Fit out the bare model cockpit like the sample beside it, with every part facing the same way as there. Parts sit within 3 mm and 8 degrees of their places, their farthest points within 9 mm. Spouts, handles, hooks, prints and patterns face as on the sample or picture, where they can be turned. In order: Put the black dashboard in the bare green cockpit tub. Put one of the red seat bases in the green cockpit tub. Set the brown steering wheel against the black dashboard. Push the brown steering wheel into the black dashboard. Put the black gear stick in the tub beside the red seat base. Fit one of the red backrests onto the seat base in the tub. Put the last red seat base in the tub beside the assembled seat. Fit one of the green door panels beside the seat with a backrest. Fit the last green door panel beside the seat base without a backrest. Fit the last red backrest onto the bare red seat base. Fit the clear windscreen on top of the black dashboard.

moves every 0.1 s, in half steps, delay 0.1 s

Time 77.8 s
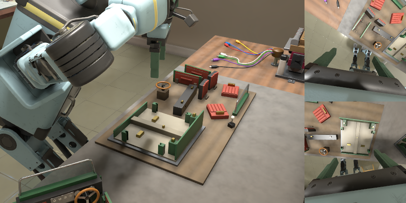C531 R506597456500600499483499401110e468561392 L521583551500600499484499401110e502554621

hold
B500499496
B499496485
B498491470
B496487456
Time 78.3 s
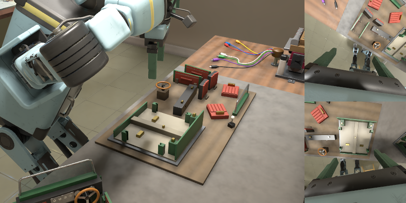C531 R504597452500600499480499402110e465561390 L522583547499600499481499402110e504554619

B495484445
B494482437
B494480431
B494480429
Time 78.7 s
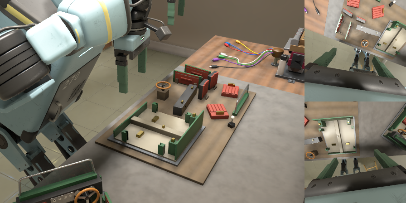C531 R487597431500600500464499407110e441561378 L521583521499600499464499407110e515554598

B494480430
B494481435
B495484443
B496487453
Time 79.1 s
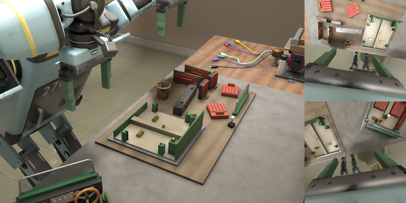C531 R463597410500600500445500416110e406561368 L515583491499600500446499416110e525554567

B497491466
B498495481
hold
hold
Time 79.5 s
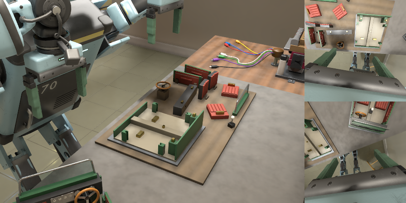C531 R451597403500600500438500422110e388561366 L510583480499600500439499421110e528554551

hold
hold
hold
hold
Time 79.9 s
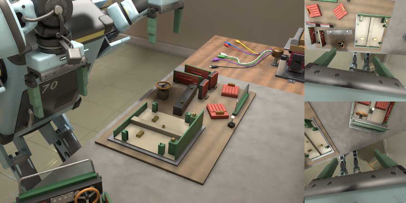C531 R452597404500600500438499421110e388561366 L511583480499600500439499421110e528554551

hold
E501500
E514497
E541491
E575483
E603477
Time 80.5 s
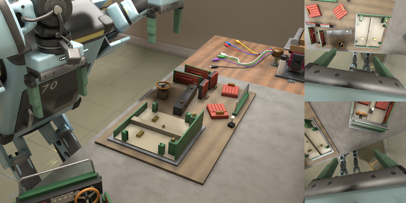C531 R452597404500600500438499421110e388561366 L511583480499600500439499421110e528554551

E616474
E610475
E587480
E553488
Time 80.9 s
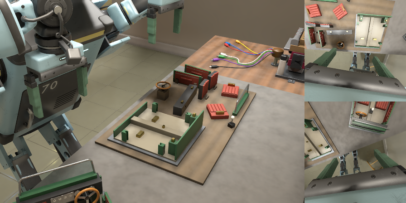C531 R452597404500600500438499421110e388561366 L511583480499600500439499421110e528554551

hold
hold
hold
hold
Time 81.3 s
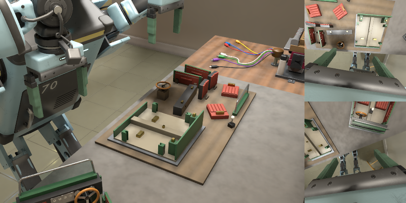C531 R452597404500600500438499421110e388561366 L511583480499600500439499421110e528554551

hold
hold
L506512506500496500460
L512526510500490500460
L519538517500474500460
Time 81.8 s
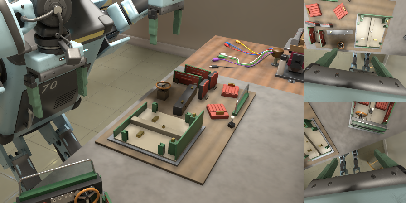C531 R452597404500600500438500421110e388561366 L512585481499600500440499420097e528555552

L523546519500456500460
L525552521500440500470e503520536
L527554523500430500500e499516538
L527554525500428500500e507534534
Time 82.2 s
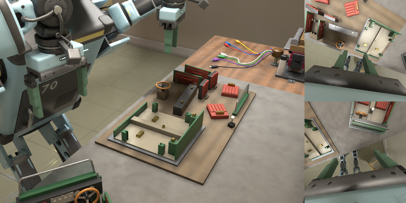C531 R452597404500600500438499421110e388561366 L517596485499600500474500404045e530559558

L525556523500428500500e511542530
L527558523500426500500
L527556523500426498500
L527556523500428500500
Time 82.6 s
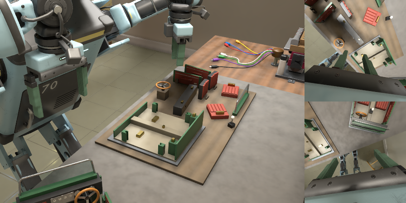C531 R452597404500600500438500421110e388561366 L523608491499600500529500404045e531567565

L527554523500428500500
L527554525500426500500e495522530
L525556523500428500500e495522530
L523556521500440500500e495522528
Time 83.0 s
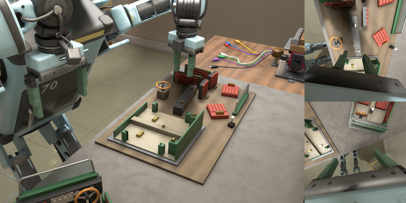C531 R452597404500600500438499421110e388561366 L529621496499600500575500434045e531573572

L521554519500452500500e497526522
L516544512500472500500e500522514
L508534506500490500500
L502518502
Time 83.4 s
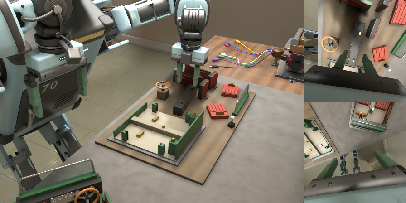C531 R452597404500600500438499421110e388561366 L533632499499600500591501459045e530578576

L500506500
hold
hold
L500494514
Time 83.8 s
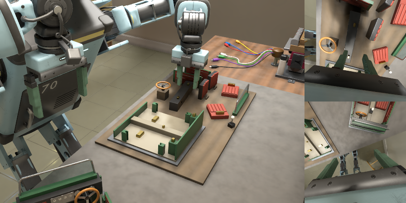C531 R452597404500600500438499421110e388561366 L533633499499600500592501460045e530579576

L497490530500498498500
L495486546
L494486554
L495502542
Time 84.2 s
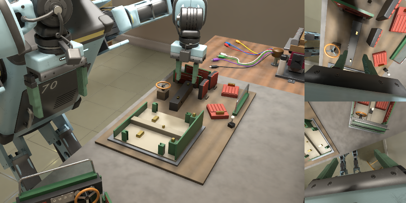C531 R452597404500600500438499421110e388561366 L532631507500600500592500461045e527581582

L497516522
L500514506
L500504500
hold
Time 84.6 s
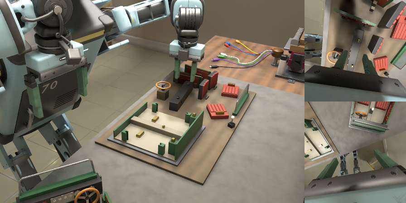C531 R452597404500600500438499421110e388561366 L532633511500600500592500461045e524584588

hold
L500516500500498500500
L500534500
L500548500
L500552500500498500500
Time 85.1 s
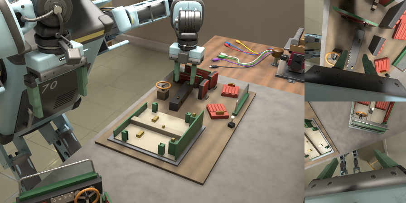C531 R452597404500600500438499421110e388561366 L532636511500600500592500461045e525585588

L500546500
L500534500
L500518500
hold
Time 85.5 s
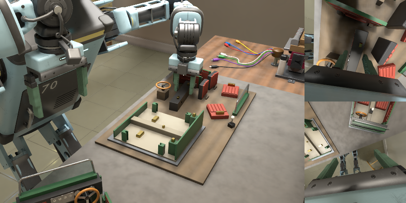C531 R452597404500600500438499421110e388561366 L532646511500600501593500462045e525588588

hold
L500500500500500500460
L500500500500500500460
L500500500500500500460
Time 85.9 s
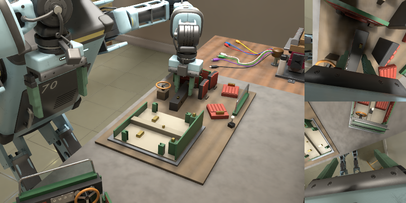C531 R452597404500600500438499421110e388561366 L532647511500600500593500462033e525588588

hold
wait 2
L500484500
L500466498e498484500
L500450486
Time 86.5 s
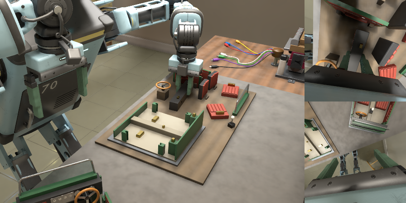C531 R452597404500600500438499421110e388561366 L532646511500600500593500462030e525588588

L499442466
L496450432500504500500
L497464404
L495474390500506500500e535448389
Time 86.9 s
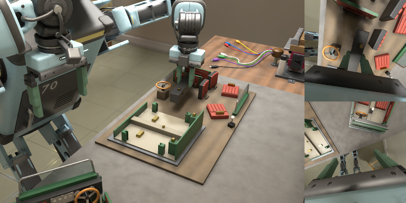C531 R452597404500600500438499421110e388561366 L531634503500600500592500461030e529581580

L494478386500506500500e528454387
L493478388500506500500e518460384
L495478388498506500500
L495476388498506500500
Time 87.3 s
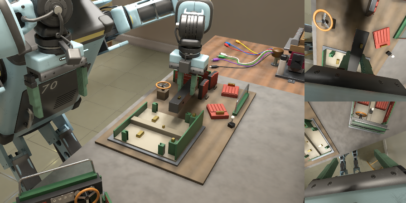C531 R452597404499600500438499421110e388561366 L530629479500600501590501457030e535571555

L495480390498506500500
L495484400
L497490416498504500500
L498504446
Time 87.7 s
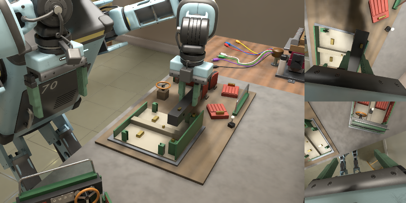C531 R452597404499600500438499421110e388561366 L529625455500600500589500454030e534567531

L499516472e495500472
hold
L502504498
hold
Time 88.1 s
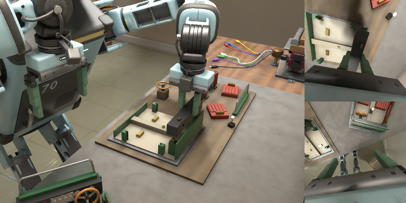C531 R452597404500600500438499421110e388560366 L529627447500600500588500453030e533568524

L500500500
L500500502
L498512504502498500500
L498524504
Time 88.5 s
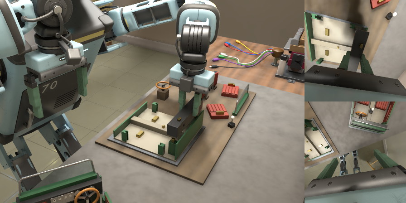C531 R452597404500600500438499421110e388561366 L529627447500600500588500453030e533568524

L498528502
L500522502
L500520502
L500520500
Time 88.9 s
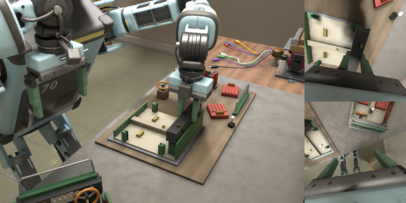C531 R452597404500600500438499421110e388561366 L529632447500600500588500453030e534570523

L500526500
L500528500
L500524500
hold
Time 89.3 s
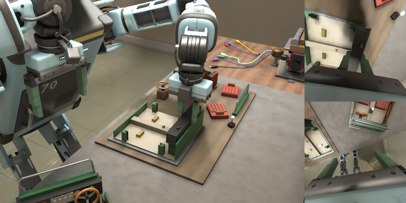C531 R452597404500600500438499421110e388560366 L528634447500600500589500454030e534571523

hold
L500514502
L500504502500500502510
L500502502
L500502500500500500500
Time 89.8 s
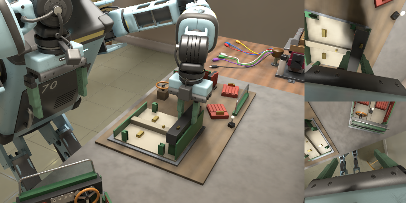C531 R452597404499600500438499421110e388561366 L528634447500600500589500454038e534571524

L500500500
hold
hold
L500486500
L500470502
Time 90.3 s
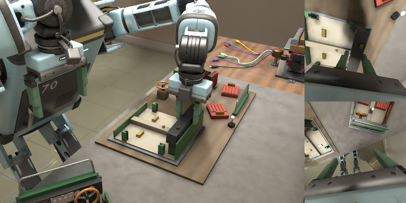C531 R452597404500600500438499421110e388561366 L528634447500600500589500454040e534571524

L504452504
L514448512500496500500
L539466537500484500500e501484540
L560492564500470500500e508498562
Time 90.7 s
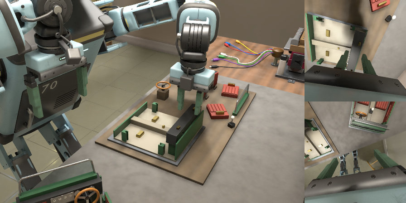C531 R452597404500600500438499421110e388560366 L530625448500600500589500454040e534568526

L570508576500460500500e510506572
L572514576500456500500
L572516572500456500500
L570518570500456500500
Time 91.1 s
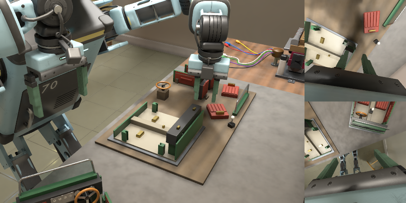C531 R452597404500600500438499421110e388560366 L544625464500600500598500481040e535568541

L560520564500464500500
L548520552500474500500
L531522531500484500500
L514524514
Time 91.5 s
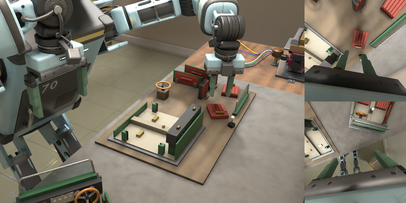C531 R452597404500600500438499421110e388561366 L557629478500600500600500508040e536573552

L504516504
hold
L500500500
hold
L500502500
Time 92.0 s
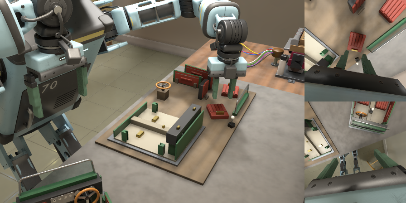C531 R452597404500600500438499421110e388560366 L559633480500600500599500511040e536575554

L500516500e500498496
L500532500502500500500
L498546502
L498554502
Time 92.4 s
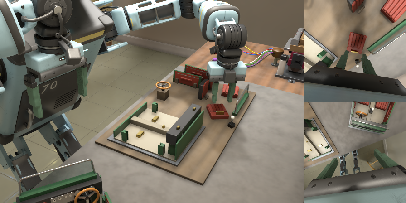C531 R452597404500600500438499421110e388561366 L559637480500600501599500511040e536575553

L500548502
L500534502
L500518500
hold
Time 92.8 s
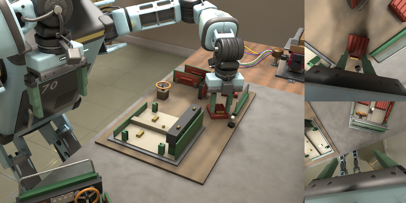C531 R452597404500600500438499421110e388561366 L559647480500600501599500511040e537579553

hold
L500502500500502500460
hold
hold
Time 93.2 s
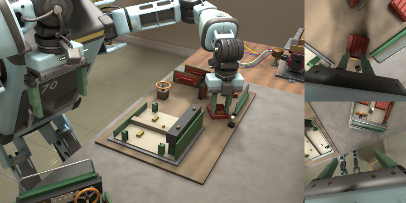C531 R452597404500600500438499421110e388561366 L559647480500600501599500510027e537579553

hold
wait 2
L500488500
L500468500
L500440500
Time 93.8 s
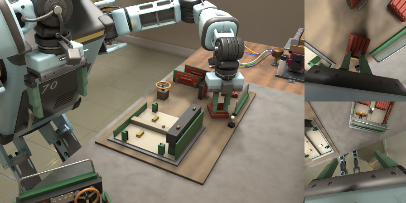C531 R452597404500600500438499421110e388561366 L559645480500600501600500510025e537579553

L496422498e492466498
L480410493502504500500e488456498
L462410485502512500500
L439438474500536500500
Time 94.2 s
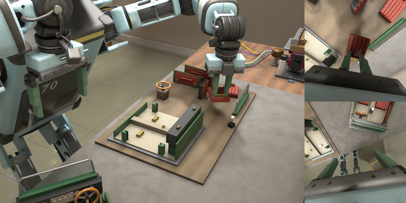C531 R452597404500600500438499421110e388561366 L556627479500600501600500507025e536572553

L423470468500560500500
L419490467502572500500
L421500468500576500500e499490474
L423502468500576502500e499490472
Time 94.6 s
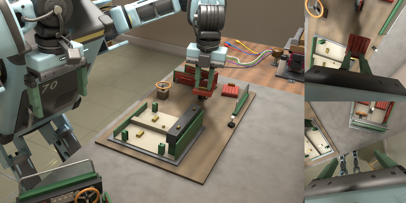C531 R452597404499600500438499421110e388561366 L540621472501600501593500463025e535568549

L423502470500576502500e499492466
L423502470500576502500
L423502468500576502500
L423502468500576500500
